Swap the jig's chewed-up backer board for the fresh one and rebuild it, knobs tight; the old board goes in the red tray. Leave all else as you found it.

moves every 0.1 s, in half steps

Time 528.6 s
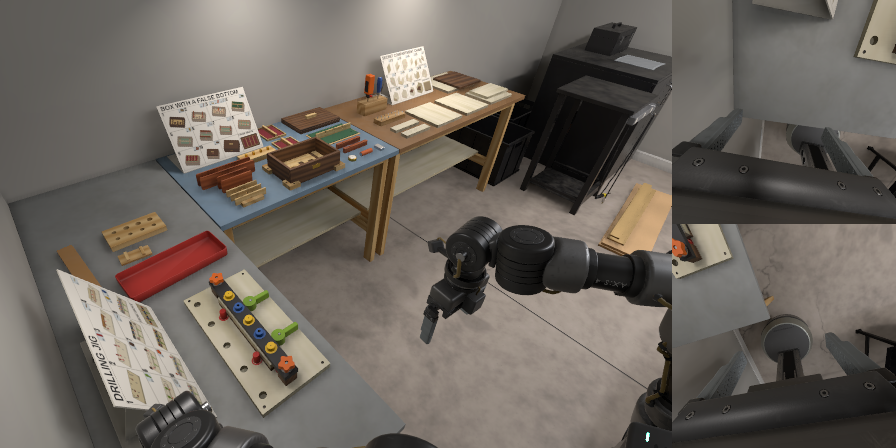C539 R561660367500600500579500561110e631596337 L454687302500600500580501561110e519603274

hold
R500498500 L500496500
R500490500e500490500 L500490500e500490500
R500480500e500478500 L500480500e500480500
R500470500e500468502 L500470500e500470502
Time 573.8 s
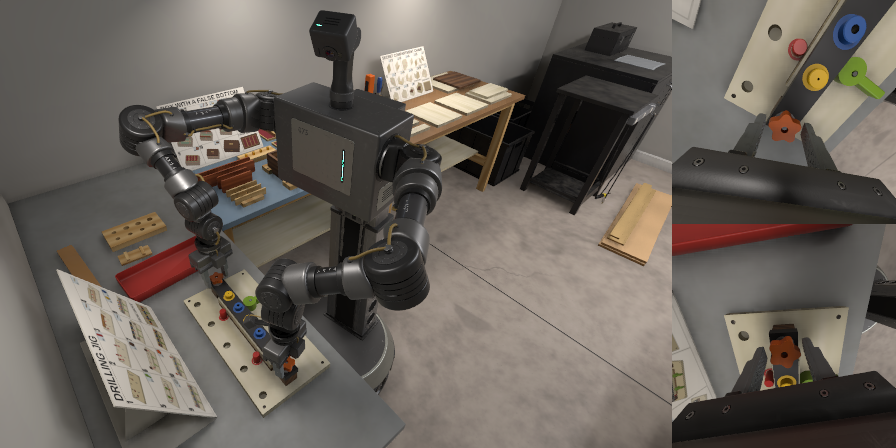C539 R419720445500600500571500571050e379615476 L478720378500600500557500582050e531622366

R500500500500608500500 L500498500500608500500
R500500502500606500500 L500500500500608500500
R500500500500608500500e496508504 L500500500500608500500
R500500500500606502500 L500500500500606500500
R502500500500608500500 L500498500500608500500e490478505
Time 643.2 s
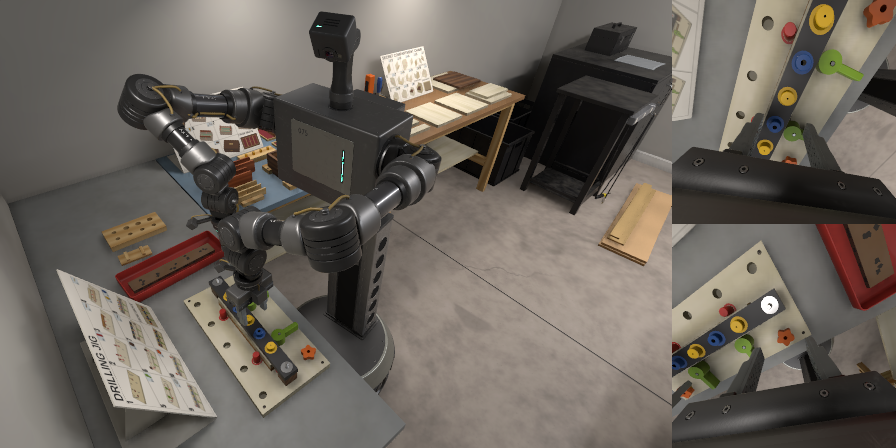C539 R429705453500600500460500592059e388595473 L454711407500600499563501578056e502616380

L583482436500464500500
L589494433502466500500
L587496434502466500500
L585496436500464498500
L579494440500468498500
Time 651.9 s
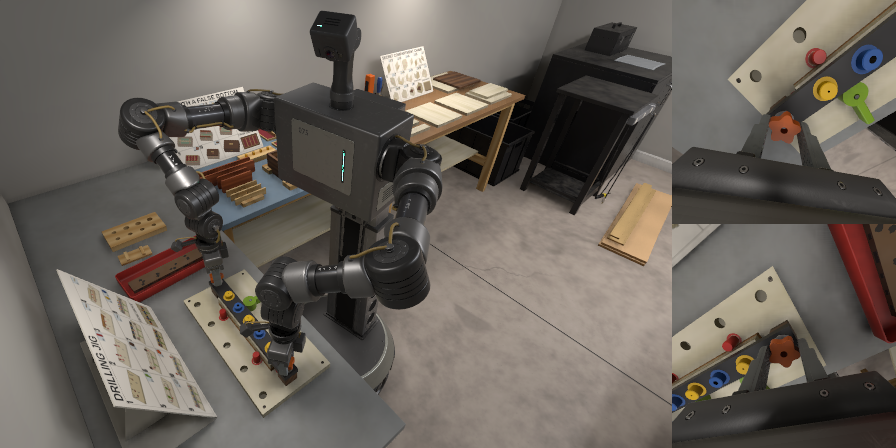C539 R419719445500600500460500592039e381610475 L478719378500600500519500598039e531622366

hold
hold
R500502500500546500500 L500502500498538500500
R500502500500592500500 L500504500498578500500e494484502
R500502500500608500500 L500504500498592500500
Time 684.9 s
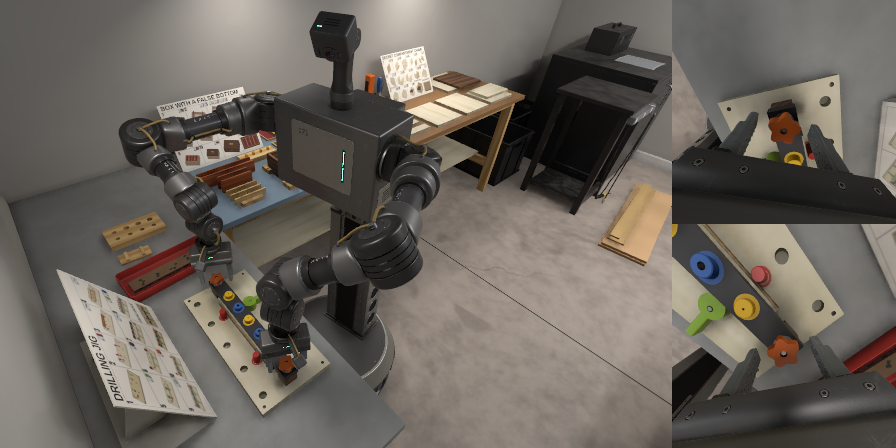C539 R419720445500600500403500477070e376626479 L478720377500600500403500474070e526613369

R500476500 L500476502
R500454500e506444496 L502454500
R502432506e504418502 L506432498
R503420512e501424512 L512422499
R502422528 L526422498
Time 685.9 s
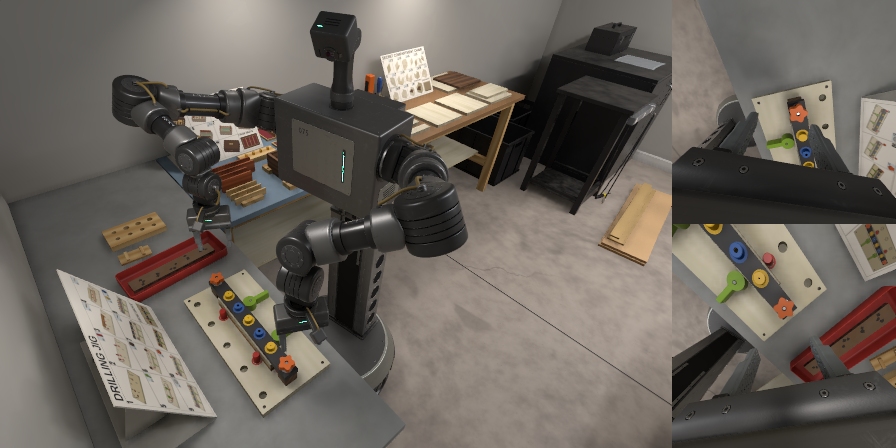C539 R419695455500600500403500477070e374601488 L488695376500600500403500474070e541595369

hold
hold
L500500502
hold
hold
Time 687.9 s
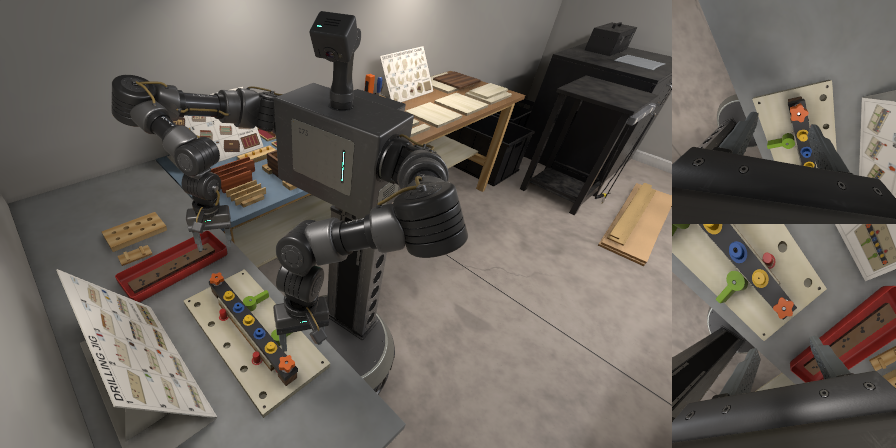C539 R419695455500600500403500477070e374600488 L488695376500600500403500474070e541595369

done
